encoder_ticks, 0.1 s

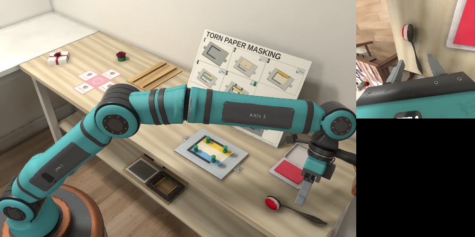R joints 46 40 54 -21 100 24, 643 -718 58, -43 -8 -90, 85 31 -43, 60. Camera 37 -980 808, 47 62 -63, 78 -63 -4
2571,2508,2661,1804,3182,2319,60

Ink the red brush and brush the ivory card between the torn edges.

2573,2506,2673,1804,3173,2320,60
